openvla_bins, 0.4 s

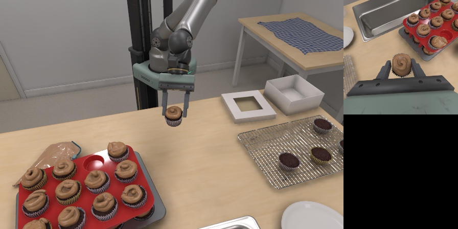R 9 -5 786, -8 100 0, -99 -8 11, 54. Base. Camera 689, -1 -77 -64

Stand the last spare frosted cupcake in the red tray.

52 134 121 128 156 151 125 128 128 128
